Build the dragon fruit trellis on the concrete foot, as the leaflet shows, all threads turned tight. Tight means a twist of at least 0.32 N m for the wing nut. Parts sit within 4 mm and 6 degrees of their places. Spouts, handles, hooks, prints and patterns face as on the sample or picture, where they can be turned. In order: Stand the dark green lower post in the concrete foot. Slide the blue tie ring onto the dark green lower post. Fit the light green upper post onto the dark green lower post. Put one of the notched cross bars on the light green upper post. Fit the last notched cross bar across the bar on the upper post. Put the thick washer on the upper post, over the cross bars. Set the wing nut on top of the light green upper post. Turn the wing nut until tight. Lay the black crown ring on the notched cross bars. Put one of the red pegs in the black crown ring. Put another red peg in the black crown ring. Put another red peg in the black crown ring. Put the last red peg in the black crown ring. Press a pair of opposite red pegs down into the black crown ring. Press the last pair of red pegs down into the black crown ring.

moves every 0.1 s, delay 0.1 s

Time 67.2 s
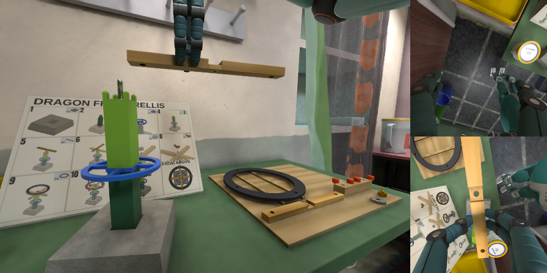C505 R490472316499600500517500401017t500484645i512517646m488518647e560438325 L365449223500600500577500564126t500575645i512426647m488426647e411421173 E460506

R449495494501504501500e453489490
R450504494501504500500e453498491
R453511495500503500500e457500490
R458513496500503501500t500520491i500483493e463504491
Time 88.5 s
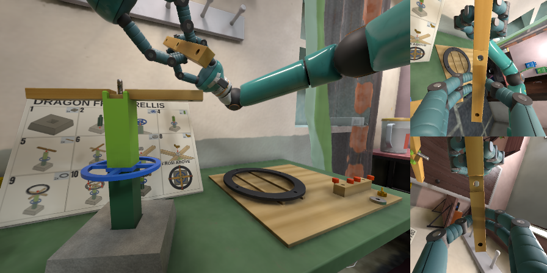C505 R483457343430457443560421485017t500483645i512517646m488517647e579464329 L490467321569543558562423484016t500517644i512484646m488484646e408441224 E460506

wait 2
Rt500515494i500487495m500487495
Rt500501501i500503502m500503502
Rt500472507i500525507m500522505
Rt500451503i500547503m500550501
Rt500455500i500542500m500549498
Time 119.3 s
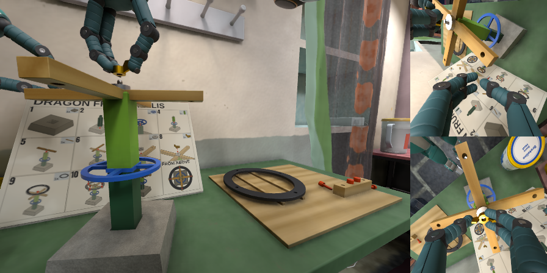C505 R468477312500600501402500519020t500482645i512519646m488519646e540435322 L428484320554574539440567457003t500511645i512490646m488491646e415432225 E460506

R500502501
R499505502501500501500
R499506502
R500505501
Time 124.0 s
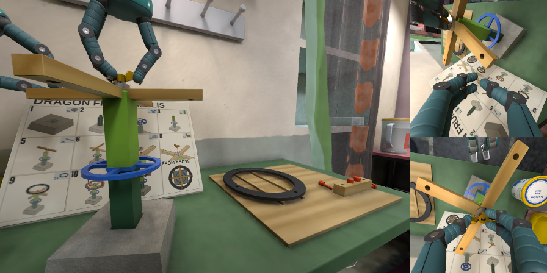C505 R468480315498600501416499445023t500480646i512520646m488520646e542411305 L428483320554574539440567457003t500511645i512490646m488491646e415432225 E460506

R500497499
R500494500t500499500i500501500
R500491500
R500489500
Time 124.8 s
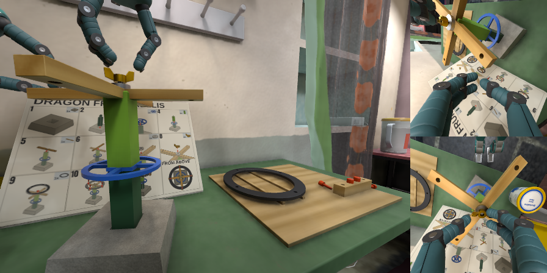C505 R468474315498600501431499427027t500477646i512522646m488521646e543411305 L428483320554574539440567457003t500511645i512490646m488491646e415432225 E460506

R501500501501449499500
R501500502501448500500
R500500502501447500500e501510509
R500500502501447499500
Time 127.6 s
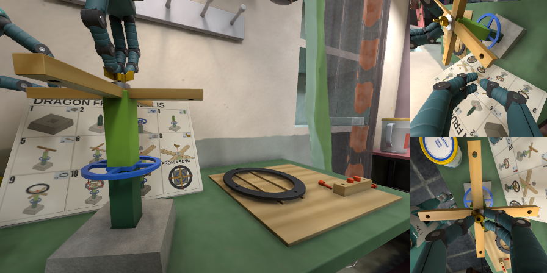C505 R464478314501600500500500600015t500485644i512517646m488517646e537434321 L428483321554574539440567457003t500511645i512490646m488491646e415432225 E460506

R500500502500551501500t500494502i500503501
R502501503500553500500t500492502m500503501
R502500503500554500500t500494502m500502501
R502500502500554501500e505489495
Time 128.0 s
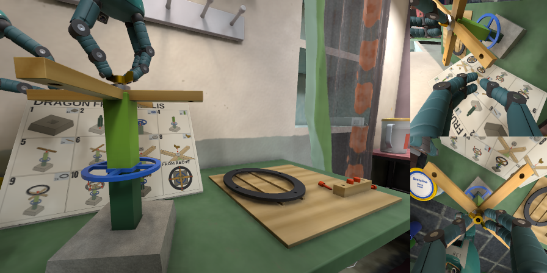C505 R465479315500600501570499571023t500479645i512519646m488519646e538432319 L428484320554574539440567457003t500511645i512490646m488491646e415432225 E460506

R502500500500553501500
R503499500500554501500
R503499500499554501500t500501499
R502500500499553500500e504490494
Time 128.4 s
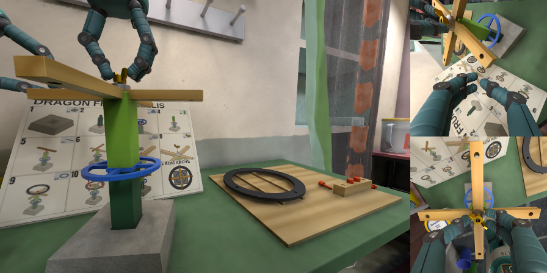C505 R466479315499600501600501497026t500476647i512519646m488520647e540427317 L428484320554574539440567457003t500511645i512490646m488491646e415432225 E460506

R502500499500553500500t500502499m500499500
R502500498500553500500t500502499
R502500498500553501500t500503499e503488492
R501499498500547501500
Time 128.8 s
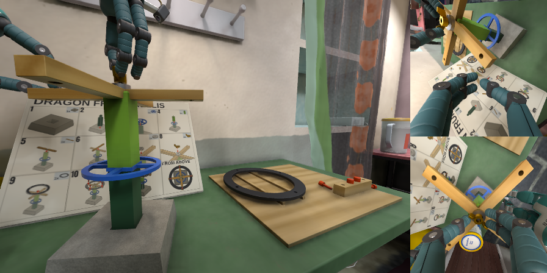C505 R467479314499600501567501426025t500478646i512519646m488520647e542423315 L428484320554574539440567457003t500511645i512490646m488491646e415432225 E460506

R500494499500515500500
R500491501500480500500t500502500m500498499
R499489502500457500500
R498492502500445499500
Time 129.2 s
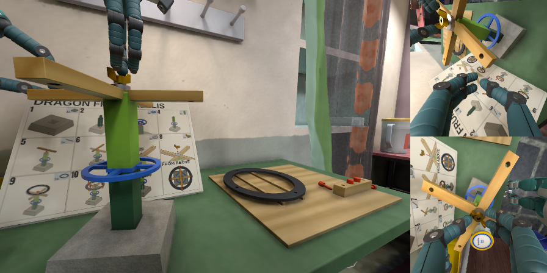C505 R467476314499600501563502423022t500480645i512519646m488519647e543421313 L428484320554574539440567457003t500511645i512490646m488491646e415432225 E460506

R498496501500442499500t500499500e494508505
R497499501501441499500t500499500m500501500e495509505
R497500501501441500500
R497499500500441500500e495508504
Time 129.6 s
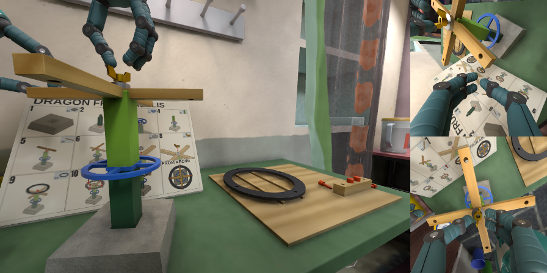C505 R466474315500600501600500500022t500480645i512519646m488519646e540425316 L428484320554574539440567457003t500511645i512490646m488491646e415432225 E460506

R498501499500442499500
R498500498501441499500
R498502498500441499500
R498500498500441500500e496508504
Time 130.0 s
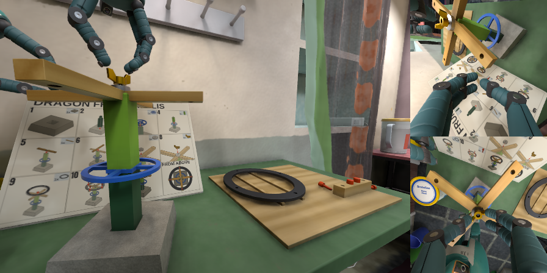C505 R465475314501600501563499578023t500480645i512519646m488520646e538430318 L428484320554574539440567457003t500511645i512490646m488491646e415432225 E460506

R499500497500441500500
R500501497501441499500
R500504497500440499500
R501508498500445500500e500509505
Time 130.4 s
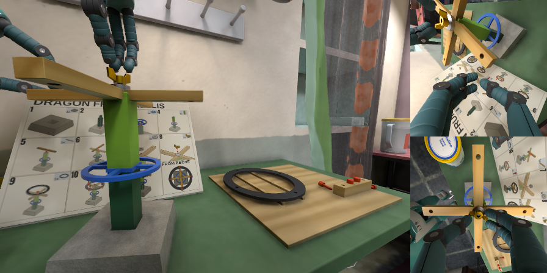C505 R464475313501600501478499598023t500480645i512519646m488520646e536434320 L428484320554574539440567457003t500511645i512490646m488491646e415432225 E460506

R500510499500469500500
R500509500500497500500
R499506501500525500500
R499503503500546500500
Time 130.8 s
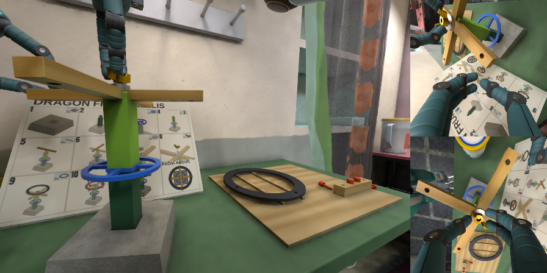C505 R464479313501600501450499587023t500480645i512519646m488520646e536437322 L428484320554574539440567457003t500511645i512490646m488491646e415432225 E460506

R500500503500554501500
R500500503500556501500m500499500e504490496
R501500503499555501500
R501500503500555501500t500501500
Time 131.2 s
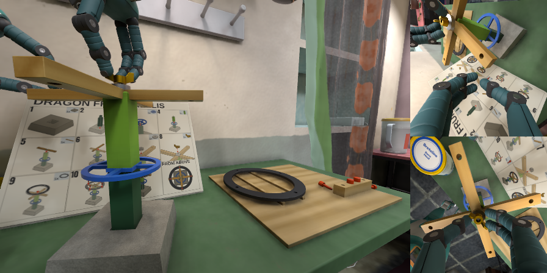C505 R464479314500600501528499596023t500479645i512519646m488520646e537434320 L428484320554574539440567457003t500511645i512490646m488491646e415432225 E460506

R502500502500556500500
R502500501499556500500e505491496
R502500501500555501500
R503500501500555501500
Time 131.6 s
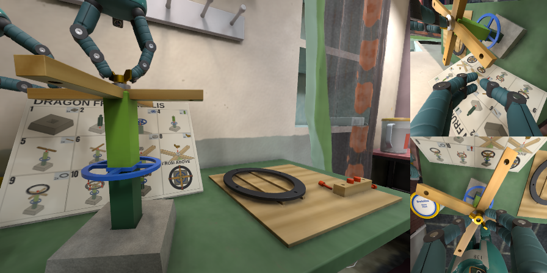C505 R465479315500600500591500542023t500479646i512519646m488519647e539430319 L428484321554574539440567457003t500511645i512490646m488491646e415432225 E460506

R503499500500555501500e505489494
R503500500499556500500
R502500499499556500500t500501500
R502501498500555501500m500499500e504488493
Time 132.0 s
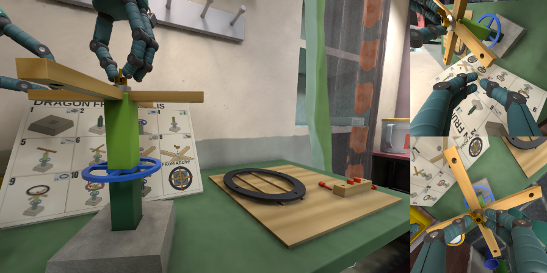C505 R467479315499600500592501461023t500479646i512519646m488520647e541426317 L428484320554574540440567457003t500511645i512490646m488491646e415432225 E460506

R502500498500555501500
R502499498499549500500
R501494499500517500500
R500490501500481500500m500498500
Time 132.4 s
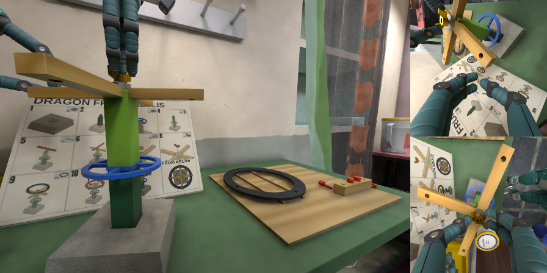C505 R467478314499600501543501410023t500480646i512519646m488520647e543421314 L428483320554574539440567457003t500511645i512490646m488491646e415432225 E460506

R499490502500457499500m500499500e498504502
R498492502501445499500
R497495501501441500500m500501500
R497499501500441499500
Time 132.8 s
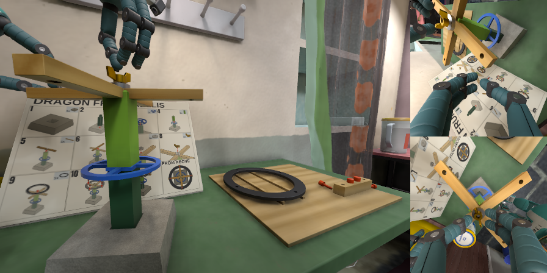C505 R467474315499600501590501456022t500480646i512519646m488518647e542423315 L428483320554574539440567457003t500511645i512490646m488491646e415432225 E460506

R497501501500441499500e494511506
R497501500500441500500
R497500499500441500500
R498500499501441499500e494509504
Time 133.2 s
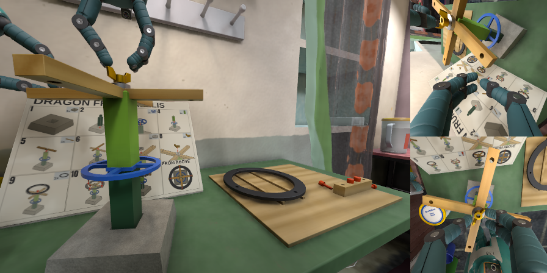C505 R465474315500600500590500543022t500480646i512519646m488519647e539428318 L428483320554574539440567457003t500511645i512490646m488491646e415432225 E460506

R498500498501440499500
R498500497500441500500e496507503
R499501497500441500500
R500500497500441500500
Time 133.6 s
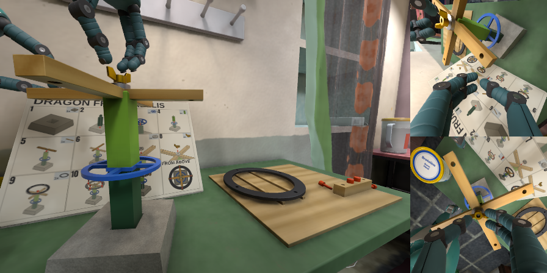C505 R464474314500600501523499597022t500480646i512519646m488519647e537432319 L428483320554574539440567457003t500511645i512490646m488491646e415432225 E460506

R500501497500441499500e497508503
R501500497501445499500
R501500498500466500500
hold
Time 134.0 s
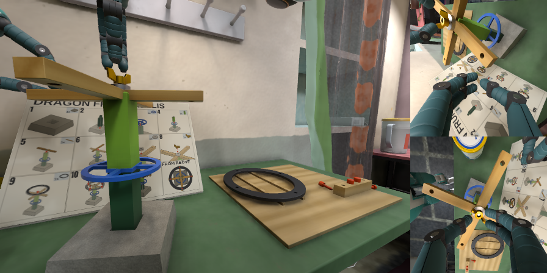C505 R465475313500600502444499583022t500480646i512519646m488519647e536435321 L428484320554574540440567457003t500511645i512490646m488491646e415432225 E460506

R500500500500499500500
hold
R499500500500499500500
R499502500500492500500
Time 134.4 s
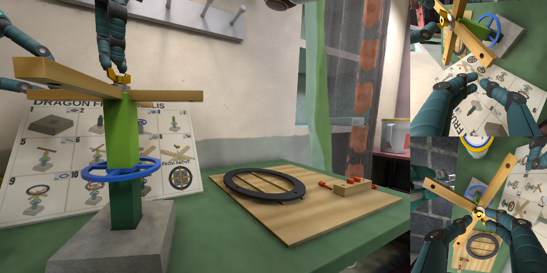C505 R465475313500600501440499580022t500480646i512519646m488519647e536436321 L428484320554574539440567457003t500511645i512490646m488491646e415432225 E460506

R499505500500487500500
R500509500500493500500
R500510500500505500500
R499507502500527500500
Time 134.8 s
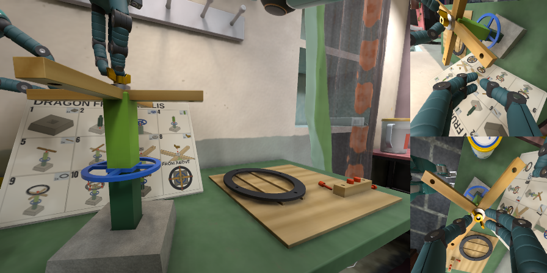C505 R464478313500600501432499574022t500480646i512519646m488519647e536438322 L428484320554574539440567457003t500511645i512490646m488491646e415432225 E460506

R499503503500546500500e502492497
R499500502500553500500
R500499502500555501500t500499500
R500500503500555501500
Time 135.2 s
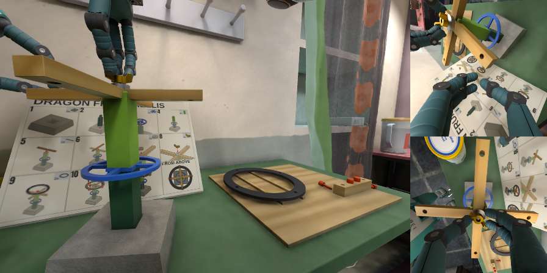C505 R464478314501600501494499600022t500480646i512519646m488520647e536435321 L428484320554574539440567457003t500511645i512490646m488491646e415432225 E460506

R501500503499555501500
R501500503499556501500e505490496
R502500502500556500500
R502499501500555500500t500501499m500499499
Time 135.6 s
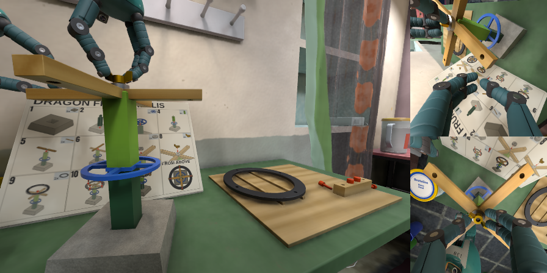C505 R464479315500600500570500571023t500479646i512519646m488520647e538432320 L428484320554574539440567457003t500511645i512490646m488491646e415432225 E460506

R502499501500555501500
R503500501500555501500e506488494
R503500500499555500500t500501500m500499500
R503499499499556500500
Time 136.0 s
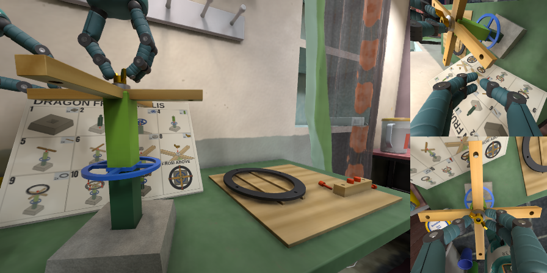C505 R466479315499600500600501495023t500479645i512519646m488520646e540428318 L428484320554574539440567457003t500511645i512490646m488491646e415432225 E460506

R502500499500556500500
R502500498500555501500
R502499498500548501500m500498500e504490494
R501494499500517500500
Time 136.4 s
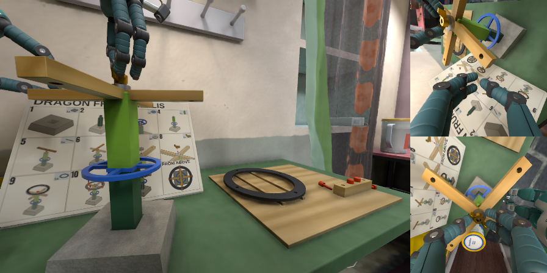C505 R467479314499600501564501423023t500480645i512519646m488520647e542424316 L428484320554574539440567457003t500511645i512490646m488491646e415432225 E460506

R499490500500481500500
R498489501500457500500
R498493502500446499500m500501500e495506503
R497496502500442499500m500501500
